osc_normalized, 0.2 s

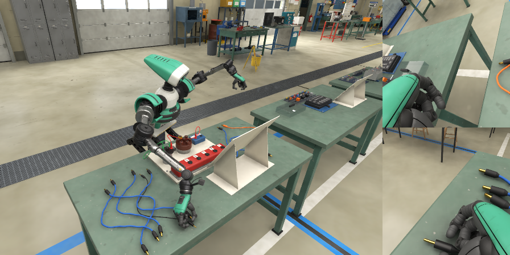R 642 -648 -1, 52 -9 -85, -20 -98 -2, 11, tips 17 28 106, 18 66 108, 6 44 74, -10 40 66, -21 39 60. L 448 456 269, 0 -1 -100, -92 -39 0, 16, tips 18 -25 106, 17 -68 108, 6 -44 74, -10 -40 66, -21 -39 60. Base. Camera 979 -1319 917, -41 77 -48, 87 49 4

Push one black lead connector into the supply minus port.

[0.000, -0.001, -0.020, 0.000, 0.000, 0.000, 0.77, 0.000, 0.000, 0.000, 0.000, 0.000, 0.000, 0.000, 0.000, 0.000, 0.000, 0.000, 0.000, 0.000, 0.000, 0.000, 0.000, 0.000, 0.000, 0.000, 0.000, 0.000, 0.67, 0.000, 0.000, 0.000, 0.000, 0.000, 0.000, 0.000, 0.000, 0.000, 0.000, 0.000, 0.000, 0.000, 0.000, 0.000, 0.000, 0.000, 0.000]
